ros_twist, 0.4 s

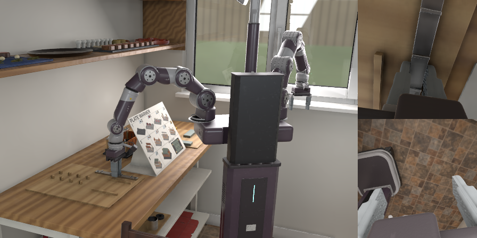R 302 -450 236, 0 0 -100, 0 -100 0, 94. L -30 608 23, 0 0 -100, 86 -51 0, 21. Base. Camera -1657 614 717, 95 -17 -26, -17 -98 2

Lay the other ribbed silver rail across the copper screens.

right_twist: {linear: {x: 0.000, y: 0.000, z: 0.000}, angular: {x: 0.00, y: 0.00, z: 0.00}}
right_gripper: {position: 0.094}
left_twist: {linear: {x: 0.001, y: 0.007, z: 0.028}, angular: {x: 0.00, y: 0.00, z: 0.00}}
left_gripper: {position: 0.012}
cmd_vel: {linear: {x: 0.000, y: 0.000}, angular: {z: 0.000}}
